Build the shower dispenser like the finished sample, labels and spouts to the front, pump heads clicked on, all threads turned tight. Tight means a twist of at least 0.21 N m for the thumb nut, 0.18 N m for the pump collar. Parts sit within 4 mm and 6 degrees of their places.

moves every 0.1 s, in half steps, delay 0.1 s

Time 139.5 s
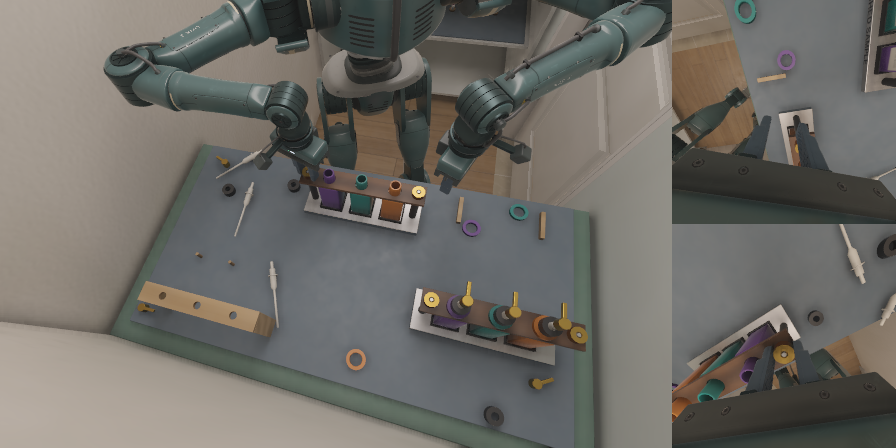C566 R469661353500600500423500564027e398604376 L547652340501600499440500420036e610593378

hold
hold
R502500502500504498500
R502500502500514498500
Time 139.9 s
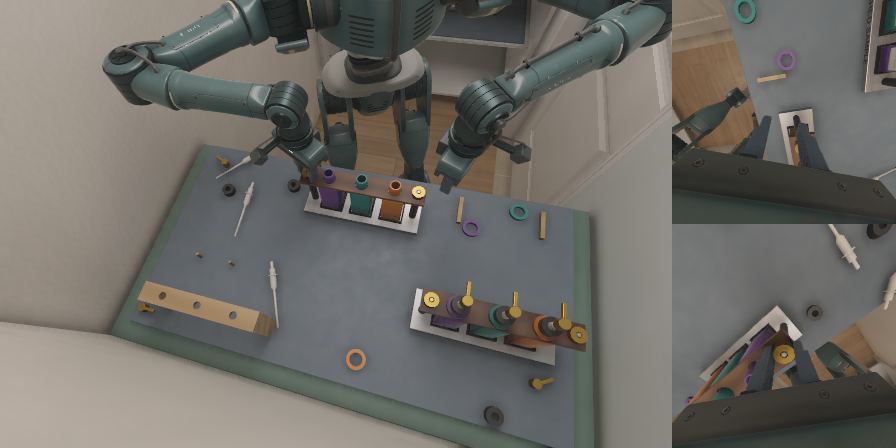C566 R469661353500600500428500569027e398604376 L547652340501600499440500420036e610593378

R502500502500552500500
R502500502500592500500
R502500502500600498500
R500500500500584500500
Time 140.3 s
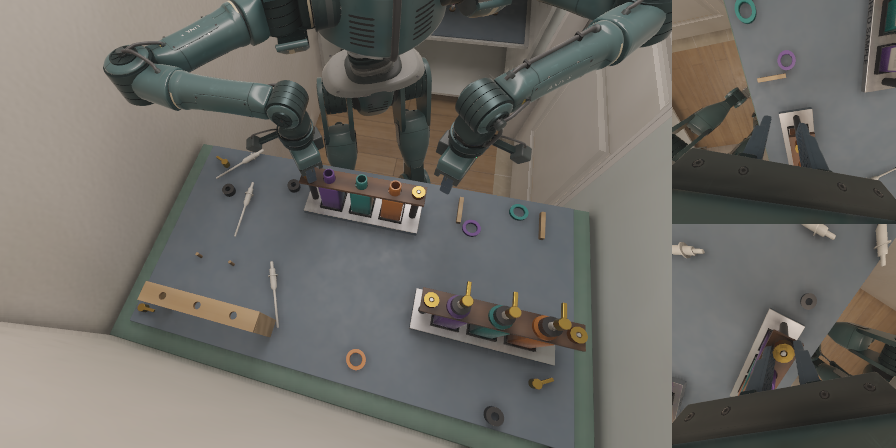C566 R470661354501600499475501597026e398604376 L547652340501600499440500420036e610593378

R498500500500550500500e502492500
hold
hold
R498500500500502500490
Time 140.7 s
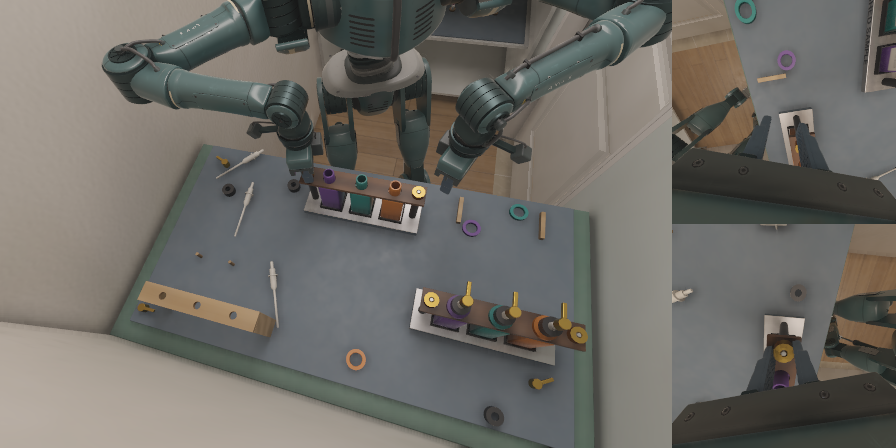C566 R470661354501600499495501600025e398603376 L547652340501600499440500420036e610593378

R498500500500502500511
hold
hold
hold
R502500500
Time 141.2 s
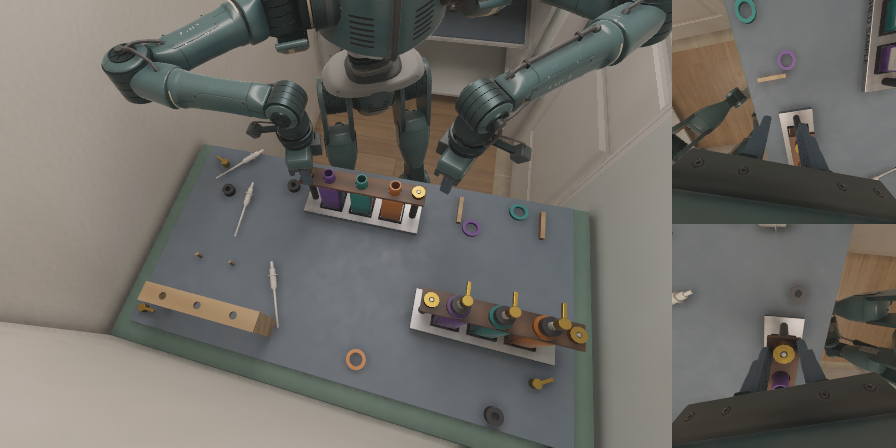C566 R469661354501600499496501600036e398603377 L547652340501600499440500420036e610593378

hold
hold
hold
R500480500500496500500 L520508498502510504520
R498460496500490500500 L544520495506522506500
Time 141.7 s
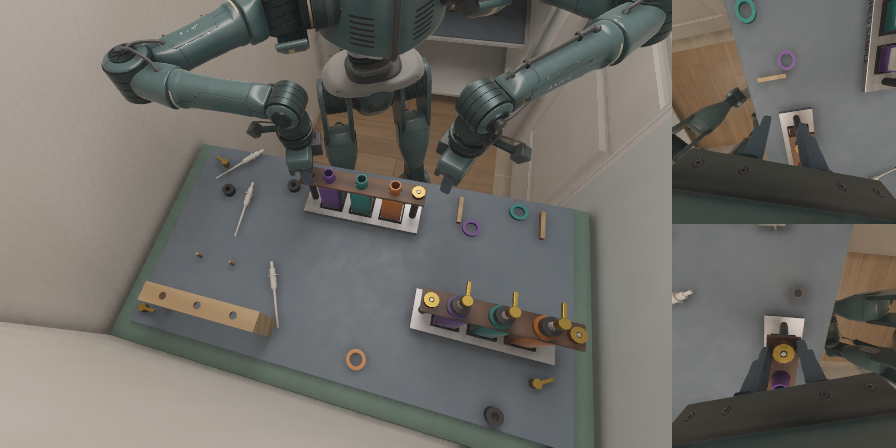C566 R469659354501600499495501600036e398603376 L548653340500600500437500422041e612594379

R490458473500472500500 L573530494508536507500
R478468448500452500500 L591538491509546509500e554528534
R467484429500442500500 L599542492513548509500
R462498419500438502500 L603544492513550507500
